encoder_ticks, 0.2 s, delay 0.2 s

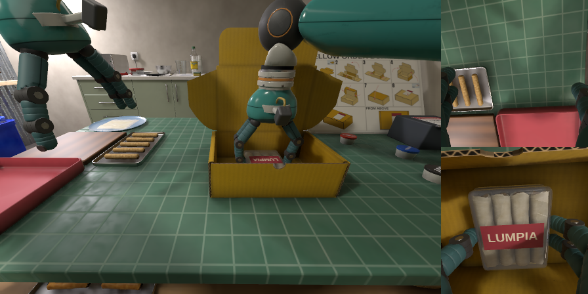R joints 83 42 -60 93 73 -93 -25, 507 -94 38, 1 0 -100, 0 100 0, 77, tips 0 -49 146, 12 45 147, -12 45 147. L joints 71 65 -35 118 84 -99 53, 454 198 150, 9 -13 -99, -98 18 -11, 126, tips 0 75 145, 12 -74 147, -12 -74 146. Torso joints 432. Base. Head 0 26. Camera 195 0 219, 90 0 -43, 0 -100 0
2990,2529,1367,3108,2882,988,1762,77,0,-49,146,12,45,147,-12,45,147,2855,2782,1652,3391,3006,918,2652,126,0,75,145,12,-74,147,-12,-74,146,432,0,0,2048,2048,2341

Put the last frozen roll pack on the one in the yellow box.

2990,2529,1366,3108,2882,988,1762,90,0,-56,146,12,53,147,-12,53,147,2855,2782,1652,3391,3006,918,2652,126,0,76,146,12,-74,147,-12,-74,146,432,0,0,2048,2049,2340
